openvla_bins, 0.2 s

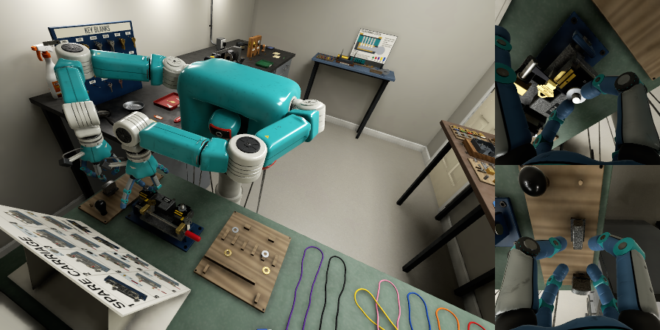R -472 27 739, -13 76 64, -35 -64 69, 38, tips 0 -25 123, 26 0 123, 0 26 123, -25 0 123. L -312 72 696, -13 76 64, -89 -37 26, 16, tips 0 14 110, 87 0 116, 0 -15 112, -87 0 116. Base. Camera 661, 14 -76 -64

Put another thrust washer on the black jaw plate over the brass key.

128 128 128 128 128 128 77 128 128 128 128 128 128 128 128 128 128 128 128 127 133 132 128 128 128 3 128 128 129 128 128 128 128 129 128 128 128 128 128 128 128
